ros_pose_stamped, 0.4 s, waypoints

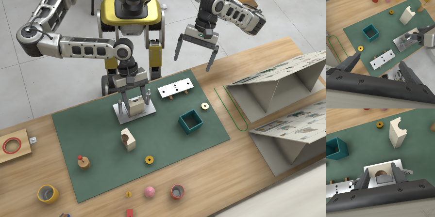R 491 -22 87, 51 16 -84, 29 -96 0, 56. L 394 186 189, 47 -23 -85, -44 -90 0, 110. Base. Camera 949 -64 959, -44 14 -89, 12 99 10
right_pose: {position: {x: 0.4910, y: -0.0224, z: 0.0869}, orientation: {x: -0.949, y: -0.143, z: -0.277, w: 0.042}}
right_gripper: {position: 0.0557}
left_pose: {position: {x: 0.3941, y: 0.1858, z: 0.1887}, orientation: {x: 0.937, y: -0.216, z: 0.266, w: 0.063}}
left_gripper: {position: 0.1100}
base: {forward: 0.0000, left: 0.0000, turn_left: 0.000}

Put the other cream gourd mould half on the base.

right_pose: {position: {x: 0.4910, y: -0.0225, z: 0.0855}, orientation: {x: -0.951, y: -0.143, z: -0.273, w: 0.042}}
right_gripper: {position: 0.0707}
left_pose: {position: {x: 0.3941, y: 0.1859, z: 0.1887}, orientation: {x: 0.937, y: -0.216, z: 0.266, w: 0.063}}
base: {forward: 0.0000, left: 0.0001, turn_left: 0.000}
